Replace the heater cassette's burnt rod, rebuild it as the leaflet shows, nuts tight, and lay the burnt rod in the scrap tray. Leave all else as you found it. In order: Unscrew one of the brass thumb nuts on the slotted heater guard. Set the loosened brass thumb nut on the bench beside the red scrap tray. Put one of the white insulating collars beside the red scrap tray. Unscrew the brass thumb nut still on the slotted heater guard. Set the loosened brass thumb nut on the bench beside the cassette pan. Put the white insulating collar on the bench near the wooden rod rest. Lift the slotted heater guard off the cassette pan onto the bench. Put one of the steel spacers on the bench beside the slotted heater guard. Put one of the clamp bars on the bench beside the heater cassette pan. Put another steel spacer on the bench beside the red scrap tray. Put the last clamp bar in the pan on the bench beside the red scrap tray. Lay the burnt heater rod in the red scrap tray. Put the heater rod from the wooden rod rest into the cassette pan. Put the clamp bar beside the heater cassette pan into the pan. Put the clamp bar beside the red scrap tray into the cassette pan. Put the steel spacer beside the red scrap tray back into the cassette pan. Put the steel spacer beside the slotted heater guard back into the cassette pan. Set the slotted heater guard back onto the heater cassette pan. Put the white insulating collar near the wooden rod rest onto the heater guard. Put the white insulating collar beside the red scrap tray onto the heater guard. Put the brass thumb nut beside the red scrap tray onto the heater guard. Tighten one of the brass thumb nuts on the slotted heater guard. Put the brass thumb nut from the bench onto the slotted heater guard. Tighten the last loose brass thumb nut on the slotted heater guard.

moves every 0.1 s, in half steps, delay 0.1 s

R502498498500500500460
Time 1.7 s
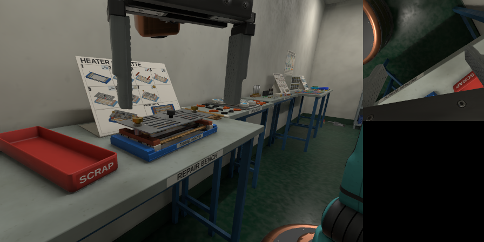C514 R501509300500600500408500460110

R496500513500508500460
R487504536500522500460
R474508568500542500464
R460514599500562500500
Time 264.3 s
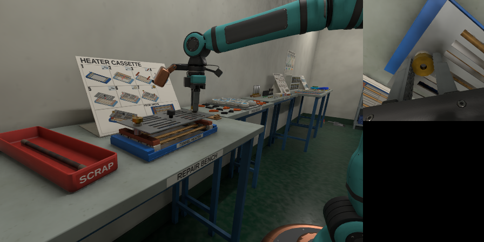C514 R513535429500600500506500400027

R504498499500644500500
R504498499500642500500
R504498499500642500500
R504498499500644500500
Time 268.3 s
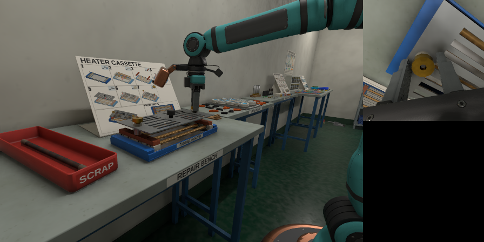C514 R513535429501600500521500402036

R504498501498358500500
R502498500498358500500
R502496498498358500500
R502496498500358500500
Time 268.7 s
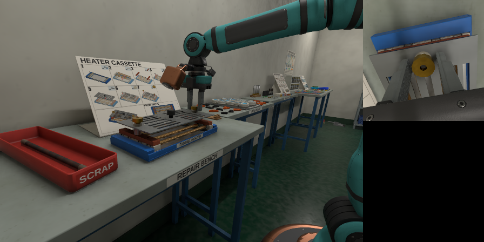C514 R513535429500600500585500447036

R502496498500358500500
R502498498500358500500
R502498500500358500500
R502498500500386500500
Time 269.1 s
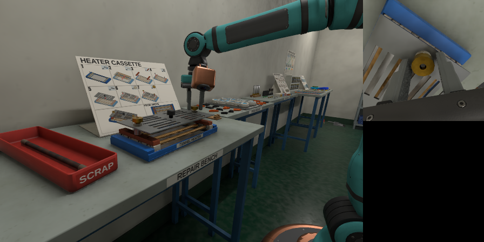C514 R513535429500600500597500525036

R502498500500428498500
R502498498
hold
hold
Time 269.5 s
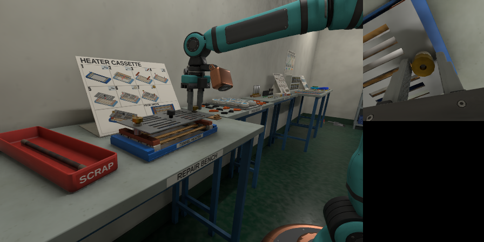C514 R513535429500600500579500562036

hold
R502496498500528500464
R502496498500558500500
R502496498500596502500
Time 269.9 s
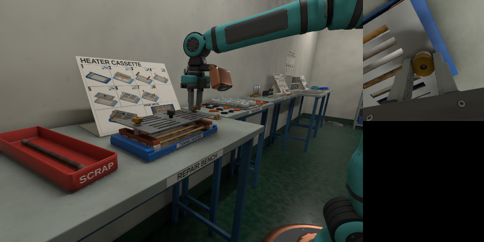C514 R513535429501600501583499556027

R504498499500622502500
R504498499500636500500
R504498499500642500500
R504498499500644500500
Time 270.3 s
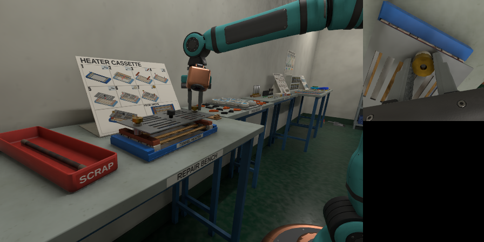C514 R513535429501600500600499494027

R504498499502646500500
R504498499502646500500
R504498499502644500500
R504498499502644500500
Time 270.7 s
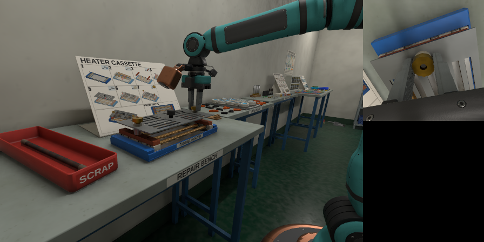C514 R513535429501600499563499423027

R504498499502644500500
R504498499502644500500
R504498499502644500500
R504498499502646500500
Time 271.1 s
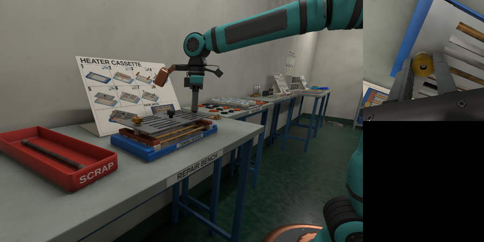C514 R513535429500600499488499401027

R504498499502646498500
R504498499500646498500
R504498499500644498500
R504498499500644498500
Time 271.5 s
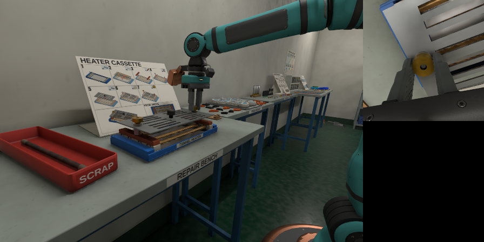C514 R513535429499600499419499441027

R504498499500624498500
R504498499500582498500
R504498499500542498500
hold
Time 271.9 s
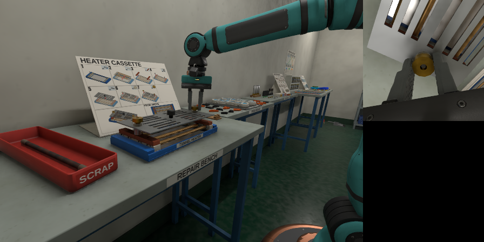C514 R513535429499600500400499499027

hold
hold
R502488498500504500540
R504474499500504500540
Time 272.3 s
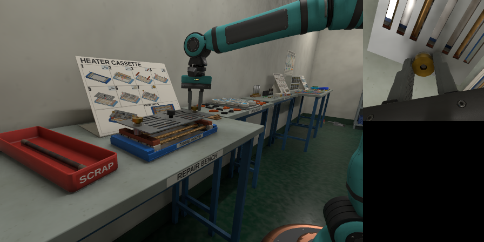C514 R513535429500600500400500502029

R504438499500502500540
R509402495500500500540
R522370488500500500539
R545362473
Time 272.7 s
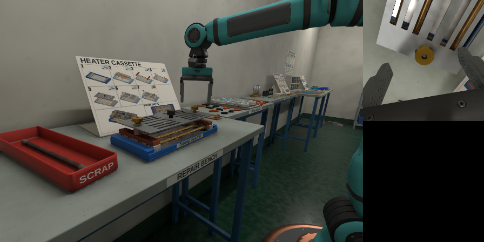C514 R514525429500600500400500504103

R581388455
R612426439
R637464425
R644484422
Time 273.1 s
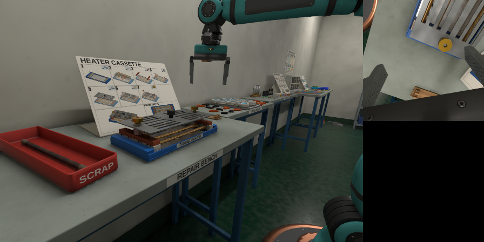C514 R526508422499600500400499504110

R628496429
R603498445
R563500466
hold
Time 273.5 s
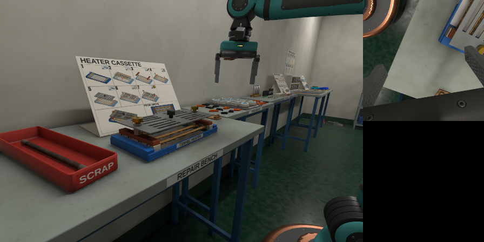C514 R546507412499600500400499504110

hold
R505498497
R503498496
hold
hold
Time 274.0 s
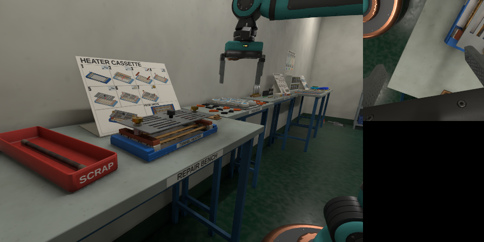C514 R549508411500600500400500504110

hold
R500498498
hold
hold
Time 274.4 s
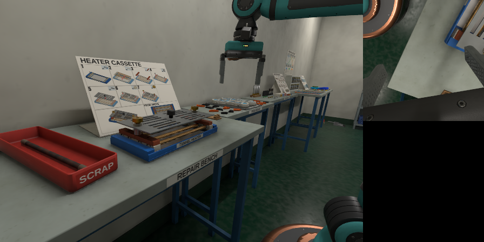C514 R549508411500600500400500504110

hold
hold
hold
hold
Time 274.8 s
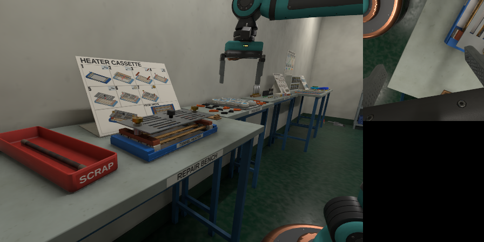C514 R549508411500600500400500504110

done
